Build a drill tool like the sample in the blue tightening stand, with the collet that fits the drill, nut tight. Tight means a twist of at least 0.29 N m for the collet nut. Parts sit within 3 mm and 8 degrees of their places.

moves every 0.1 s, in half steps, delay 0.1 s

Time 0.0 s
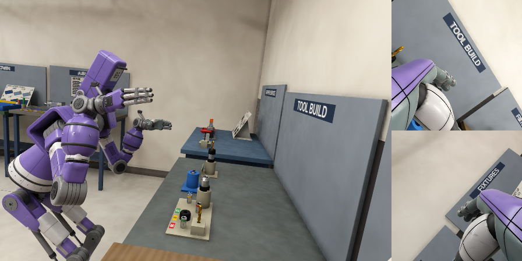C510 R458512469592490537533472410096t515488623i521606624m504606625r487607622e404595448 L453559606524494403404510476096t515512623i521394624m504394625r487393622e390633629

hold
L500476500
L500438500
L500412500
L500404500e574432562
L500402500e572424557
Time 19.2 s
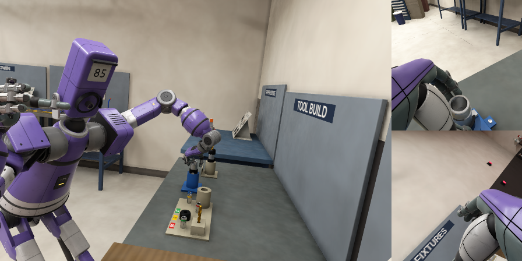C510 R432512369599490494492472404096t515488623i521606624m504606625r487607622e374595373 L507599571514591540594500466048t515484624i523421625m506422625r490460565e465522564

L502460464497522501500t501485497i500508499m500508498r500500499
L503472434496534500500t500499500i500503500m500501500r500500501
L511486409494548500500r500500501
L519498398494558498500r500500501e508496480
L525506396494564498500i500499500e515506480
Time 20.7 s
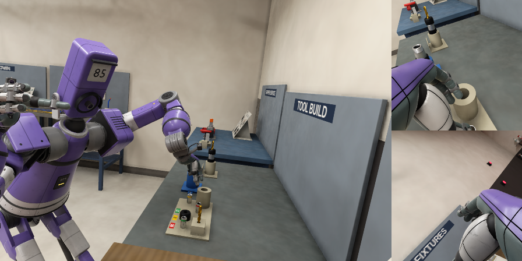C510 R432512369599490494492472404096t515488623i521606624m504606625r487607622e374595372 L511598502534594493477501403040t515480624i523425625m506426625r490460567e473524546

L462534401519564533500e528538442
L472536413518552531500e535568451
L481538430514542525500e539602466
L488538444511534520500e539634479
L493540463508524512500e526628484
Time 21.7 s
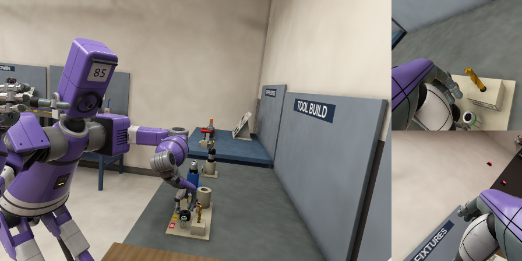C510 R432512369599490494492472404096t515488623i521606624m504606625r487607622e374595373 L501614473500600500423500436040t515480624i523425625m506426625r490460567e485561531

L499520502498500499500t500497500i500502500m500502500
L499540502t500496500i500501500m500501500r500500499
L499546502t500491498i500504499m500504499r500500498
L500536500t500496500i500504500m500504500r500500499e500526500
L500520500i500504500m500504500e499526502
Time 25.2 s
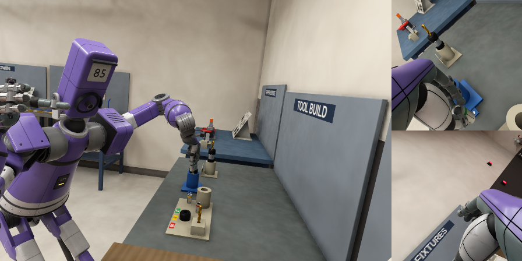C510 R432512369599490494492472404096t515488623i521606624m504606625r487607622e374595372 L505587538500600499468499405014t516468624i523439625m506439625r490458556e459527576

L508474613503476499500e443484540
L509480611503478499500t500484495r500499499e448478529
L510490605502480501500e454476518
L508500594502484501500e462474508
L505516567504488500500e477478499
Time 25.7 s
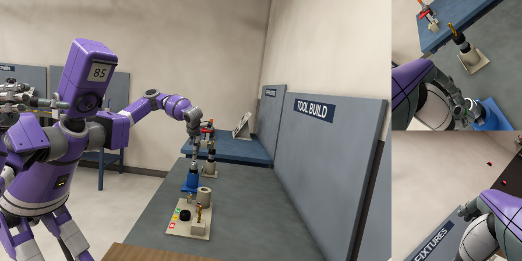C510 R432512369599490494492472404096t515488623i521606624m504606625r487607622e374595373 L507582566500600498488498401014t515468624i523439625m506439625r490457555e445524586

L503524536e493488495
L502518512503496499500
L501506503
hold
hold
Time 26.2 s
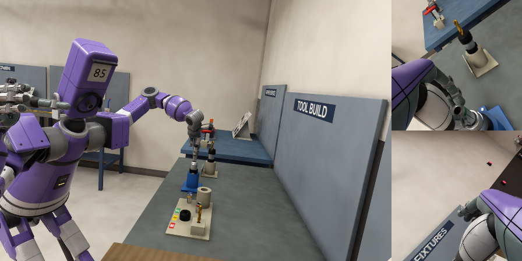C510 R432512369599490494492472404096t515488623i521606624m504606625r487607622e374595372 L507586573500600499492499400014t515468624i523439625m506439625r490457555e442521586

L499500502
hold
L499502504
L499508502
L500512500
L500512500
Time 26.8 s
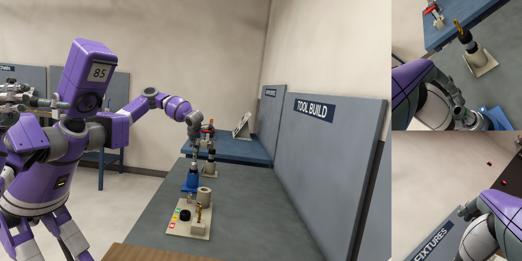C510 R432512369599490494492472404096t515488623i521606624m504606625r487607622e374595372 L507587573500600499492500400014t515468624i523439625m506439625r490457555e442522586

L500510500m500509496
L499510502
L499512502
L500512500
L500512500
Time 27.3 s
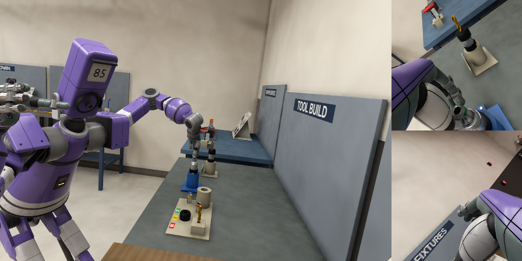C510 R432512369599490494492472404096t515488623i521606624m504606625r487607622e374595372 L507590573500600499492499400014t515468624i523439625m506439625r490457555e443523587

L500512500
L499512502
L499512502
L499514502
L500512500
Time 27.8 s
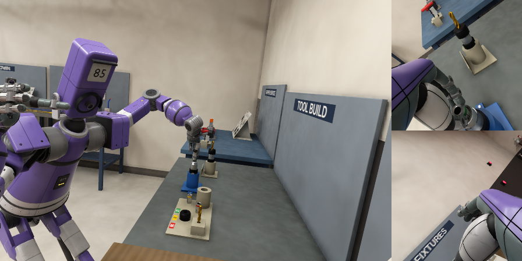C510 R432512369599490494492472404096t515488623i521606624m504606625r487607622e374595372 L507593573500600499492500400014t515468624i523440625m506439625r490457555e444524587

L500508500
hold
hold
Lt501490497i500504499m500505498
L499500502t500498500i500501500m500501500
Lt500501500i500499500m500499500
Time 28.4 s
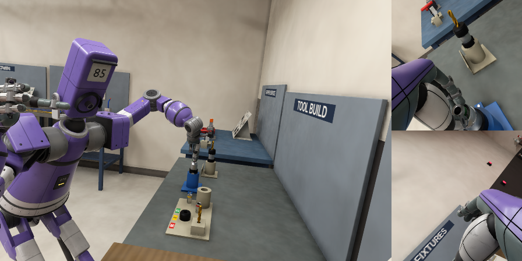C510 R432512369599490494492472404096t515488623i521606624m504606625r487607622e374595372 L507594573500600500492500400014t515468624i523440625m506440624r490457555e444525587

Lt500501500i499498500m500498500
L500500500t500501499i500497500m500497500
Lt500502499i500497500m500497500
Lt500507499i500493500m500492500r500501503
Lt500507500i500493500m500491501r500503506
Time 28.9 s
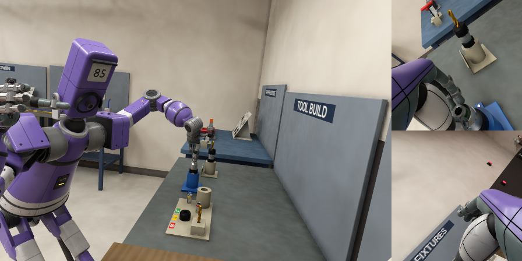C510 R432512369599490494492472404096t515488623i521606624m504606625r487607622e374595372 L507594573500600500492500400020t515472624i523437625m506437624r490457555e444525587

Lt500505500m500493501r500502507
L500498500500502500500r500502506
L501482498t500506500i501493500m500494500r500501505
L500466494500502500500t500511500i501488500m500489500
L499462471502508494500t500514500i500485500m500486500r500500502
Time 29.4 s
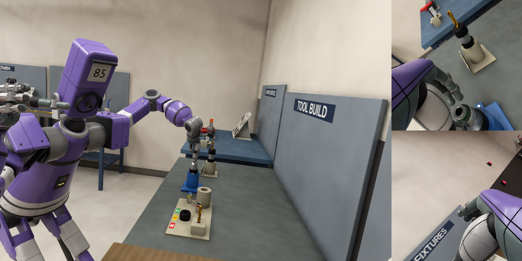C510 R432512369599490494492472404096t515488623i521606624m504606625r487607622e374595372 L507593573500600500491500400035t515479624i523429625m506428625r490460564e444524587

L499472444505514487500
L506484416509522473500
L511500399511528461500
L514510391513532458500
L515518387509534463500
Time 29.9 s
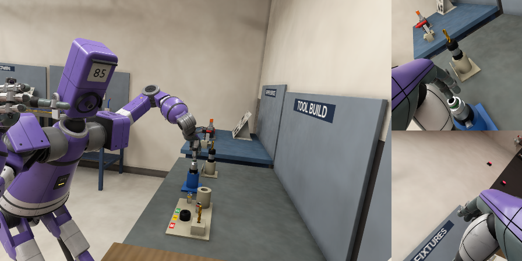C510 R432512369599490494492472404096t515488623i521606624m504606625r487607622e374595372 L509587557518598505478509403063t515492624i523414625m506414625r490460566e445518581

L513522387503536475500
L507524391500536489500
L498528393501536496500e550510451
L488530392500536500500e553526454
L480534395501534507500e551530460
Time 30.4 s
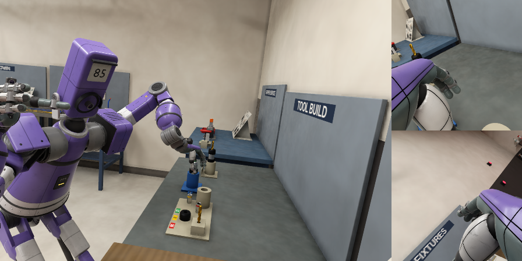C510 R432512369599490494492472404096t515488623i521606624m504606625r487607622e374595372 L512592528537593501451520415064t515493624i523414625m506414625r490460566e458515565

L475536397502536516500e549534459
L470540402506534528500e549542459
L472548405510532540500e549546453
L475560412511532541500e549556447
L481566423511528537500e548568450
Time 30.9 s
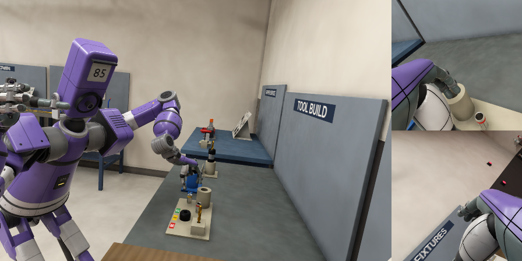C510 R432512369599490494492472404096t515488623i521606624m504606625r487607622e374595372 L505603502519598496426512434064t515493624i523414625m506414625r490460566e471524553

L489566448507520525500e539568466
L495560474504512512500e526554483
L500536494
L500514500499502502500
hold
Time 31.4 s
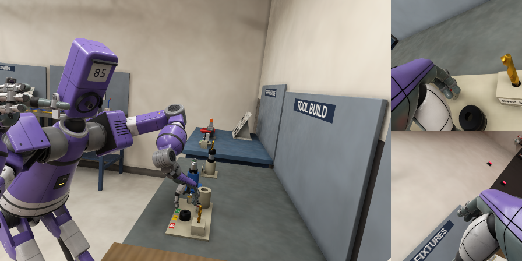C510 R432512369599490494492472404096t515488623i521606624m504606625r487607622e374595372 L501617490500600501415501447064t515493624i523414625m506414625r490460566e480537544

hold
L502524501t500497500i500503500m500502500e507524503
L502548501t500494500i500502500e513544499
L502556501t500486500i500506500m500506499r500500498e513542494
L500544500t500495500m500504500r500500501e509532493
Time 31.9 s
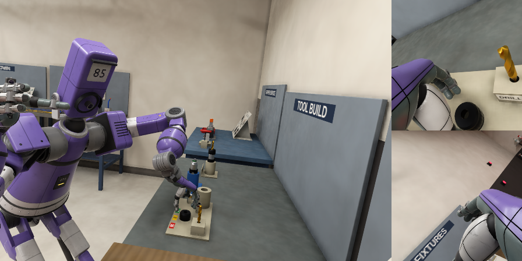C510 R432512369599490494492472404096t515488623i521606624m504606625r487607622e374595372 L501622490500600500415500447060t515491624i523416625m506415625r490460566e481542545

L500526500t500500501i500501500m500501500r500500501e505518493
Lt500492499i500505500m500505500r500499500
Lt500501500i500502500m500502500r500499500
Lt500496500i500503500m500503500r500500499
Lt501490498i500506499m500505499r500500498
